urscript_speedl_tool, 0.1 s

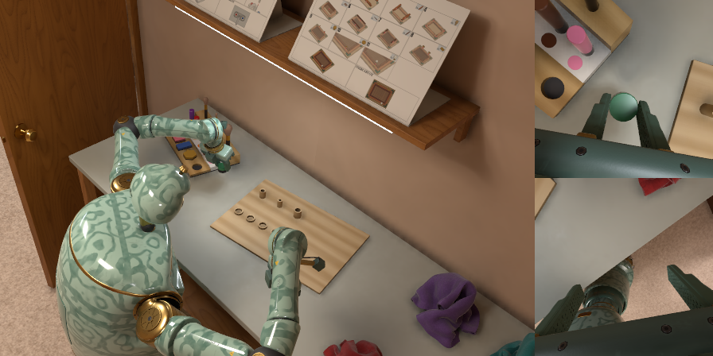R 100 1215 906, 0 100 0, 33 0 -94, 110. L -89 1331 1564, 19 94 28, 83 0 -55, 35. Base. Camera 1413, 3 66 75, 100 -5 0

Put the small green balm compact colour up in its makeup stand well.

speedl(in_tool([0.000, 0.000, 0.000, 0.00, 0.00, 0.00]), a=5) # right
rq_move(0) # right
speedl(in_tool([0.004, -0.241, 0.027, 0.23, 0.01, -0.48]), a=5) # left
rq_move(198) # left
set_base([0.000, 0.000, 0.00])
